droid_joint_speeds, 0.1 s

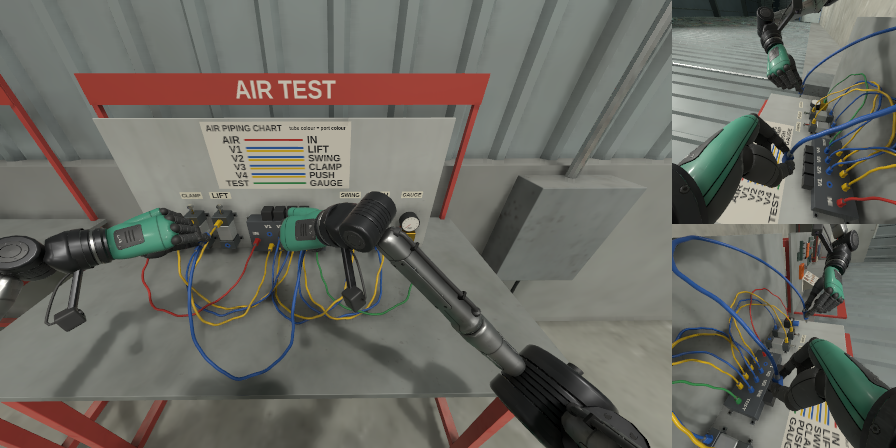R joints 46 15 -43 117 32 -75 -46, 496 62 1104, 77 0 -64, -1 100 -1, 2, tips 20 33 124, 16 56 125, 7 45 63, -10 43 56, -22 41 51. L joints 3 47 18 110 110 -59 -94, 497 287 1107, 77 -31 -57, 0 88 -47, 3, tips 15 -34 124, 16 -58 125, 7 -45 63, -10 -43 56, -22 -42 51. Torso joints 318. Base. Head 0 30. Camera 115 0 1395, 84 0 -54, 0 -100 0

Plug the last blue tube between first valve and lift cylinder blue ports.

[0.09, -0.14, -0.09, -0.22, -0.06, 0.02, -0.01, 1.00, 0.000, 0.000, 0.000, 0.000, 0.000, 0.000, 0.000, 0.000, 0.000, 0.000, 0.000, 0.000, 0.000, 0.000, 0.000, 0.09, -0.03, -0.03, -0.24, 0.09, -0.10, -0.15, 1.00, 0.000, 0.000, 0.000, 0.000, 0.000, 0.000, 0.000, 0.000, 0.000, 0.000, 0.000, 0.000, 0.000, 0.000, 0.000, 0.000, 0.043, 0.077, 0.00, 0.00, 0.00]
